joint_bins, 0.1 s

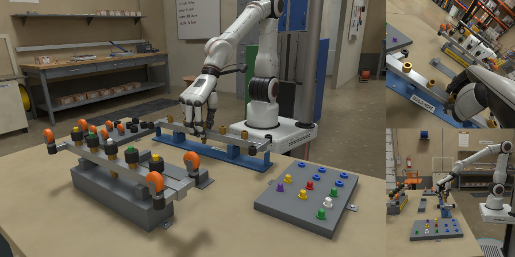R joints -11 -11 129 -4 29 -11, 526 121 76, -1 1 -100, 98 22 -1, 20, tips 21 44 176, 33 85 178, 8 86 178, -14 60 80, -31 59 72. Torso joints 403. Base. Camera 1085 815 402, -56 -76 -33, -79 61 -5

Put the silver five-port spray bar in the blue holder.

128 129 129 129 126 128 9 128 128 128 128 128 128 128 128 128 128 128 128 128 128 128 128 128 128 128
